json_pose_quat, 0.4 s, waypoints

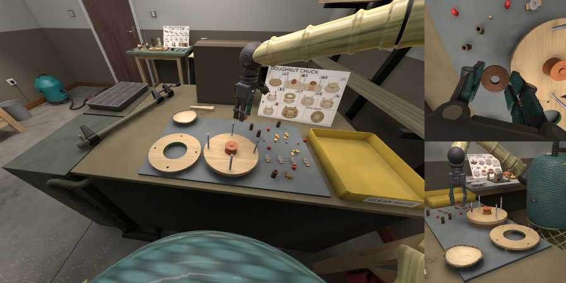R 713 -52 159, 1 1 -100, -86 51 -1, 51. Camera 133 10 517, 72 10 -69, 13 -99 0
{"arm": {"position": [0.713, -0.052, 0.159], "rotation": [0.008, -0.497, 0.868, 0.000], "gripper": 0.051}}

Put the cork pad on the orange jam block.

{"arm": {"position": [0.622, -0.029, 0.207], "rotation": [0.005, -0.496, 0.868, 0.000], "gripper": 0.040}}
